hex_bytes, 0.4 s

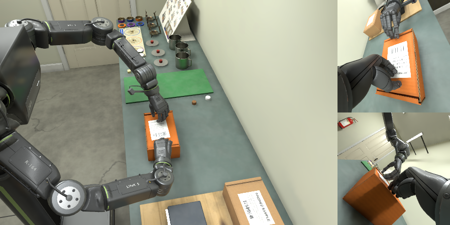R -39 808 660, 13 66 74, -15 -72 67, 0, tips 12 47 100, 19 41 105, 4 39 104, -10 38 103, -23 40 92. L -67 800 809, -11 98 15, -67 -19 72, 20, tips 13 -23 105, 17 -57 105, 4 -56 105, -10 -56 102, -23 -58 92. Base. Camera 889, -1 69 72, 100 2 0

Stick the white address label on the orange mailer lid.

800803804800800800FE580080080080D80980E8008008008008008008008008008FE6867A8800800800A7F800800800800800800800800800800800800800800800800800800
